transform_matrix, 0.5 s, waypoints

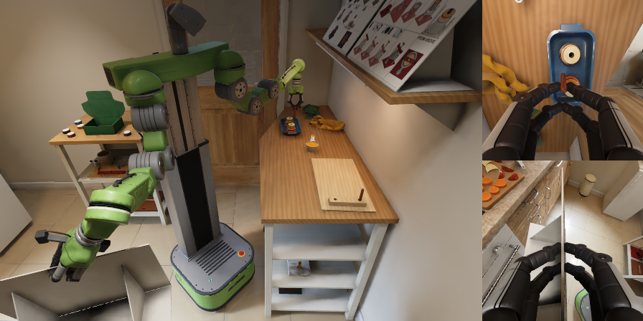R 362 -623 1124, -44 -53 -72, -87 45 20, 0, tips 19 -6 146, 18 8 146, -18 8 146, -18 -5 146. L 25 785 1013, 1 -1 -100, -76 -65 0, 5, tips 19 11 146, 18 -9 147, -18 -5 145, -18 5 145. Base. Camera 947 -553 1662, -62 56 -55, 70 72 -5
right matrix: -0.223 -0.868 -0.443 0.362 -0.718 0.454 -0.528 -0.623 0.660 0.200 -0.725 1.124; gripper: 0.000; thumb: 0.019 -0.006 0.146; index: 0.018 0.008 0.146; middle: -0.018 0.008 0.146; ring: -0.018 -0.005 0.146
left matrix: 0.645 -0.764 0.008 0.025 -0.764 -0.646 -0.009 0.785 0.012 0.000 -1.000 1.013; gripper: 0.005; thumb: 0.019 0.011 0.146; index: 0.018 -0.009 0.147; middle: -0.018 -0.005 0.145; ring: -0.018 0.005 0.145
base: 0.000 0.000 0.000

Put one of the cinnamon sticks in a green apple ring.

right matrix: -0.222 -0.868 -0.443 0.362 -0.717 0.453 -0.529 -0.622 0.660 0.201 -0.724 1.125; thumb: 0.019 0.007 0.139; index: 0.019 -0.014 0.133; middle: -0.017 -0.016 0.132; ring: -0.017 0.015 0.135
left matrix: 0.646 -0.763 0.003 -0.035 -0.763 -0.646 0.001 0.816 0.001 -0.003 -1.000 1.008; gripper: 0.000; thumb: 0.019 -0.002 0.140; index: 0.018 0.011 0.137; middle: -0.018 0.012 0.136; ring: -0.018 -0.011 0.136
